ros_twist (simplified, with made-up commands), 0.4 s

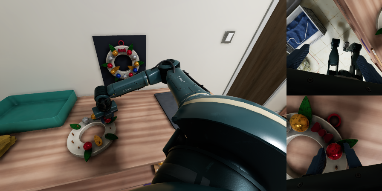R 506 -249 53, 25 -7 -97, -25 -97 0, 43. L 362 206 346, 0 0 -100, 0 -100 0, 110. Base. Head -50 35. Camera 86 -68 506, 53 -63 -57, -77 -64 0

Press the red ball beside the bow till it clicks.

right_twist: {linear: {x: -0.001, y: 0.000, z: 0.056}, angular: {x: 0.05, y: 0.21, z: 0.00}}
right_gripper: {position: 0.043}
left_twist: {linear: {x: 0.000, y: 0.000, z: 0.000}, angular: {x: 0.00, y: 0.00, z: 0.00}}
left_gripper: {position: 0.110}
cmd_vel: {linear: {x: 0.000, y: 0.000}, angular: {z: 0.000}}
head: {pan: 0.00, tilt: 0.00}
